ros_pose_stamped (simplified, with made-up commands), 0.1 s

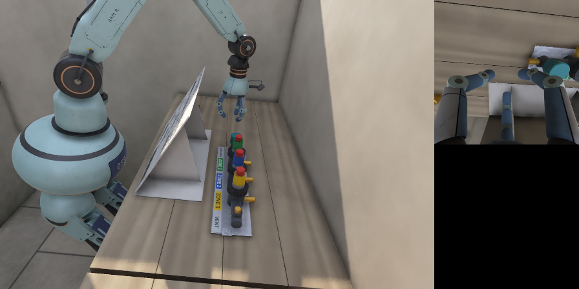R 428 167 110, 0 -1 -100, -43 -90 1, 48, tips 0 -32 146, 28 15 146, -27 16 147. Base. Camera 370 -713 521, 1 85 -53, 100 4 8
pose: {position: {x: 0.4283, y: 0.1671, z: 0.1097}, orientation: {x: 0.975, y: -0.220, z: -0.001, w: 0.004}}
gripper: {position: 0.0479}
thumb: {thumb_x: 0.0000, thumb_y: -0.0320, thumb_z: 0.1462}
index: {index_x: 0.0282, index_y: 0.0152, index_z: 0.1462}
middle: {middle_x: -0.0272, middle_y: 0.0164, middle_z: 0.1465}
base: {forward: 0.0000, left: 0.0000, turn_left: 0.000}

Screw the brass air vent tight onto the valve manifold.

pose: {position: {x: 0.4168, y: 0.2198, z: 0.1037}, orientation: {x: 0.995, y: -0.104, z: -0.001, w: 0.000}}
gripper: {position: 0.0484}
thumb: {thumb_x: 0.0000, thumb_y: -0.0323, thumb_z: 0.1463}
index: {index_x: 0.0285, index_y: 0.0155, index_z: 0.1463}
middle: {middle_x: -0.0278, middle_y: 0.0161, middle_z: 0.1464}
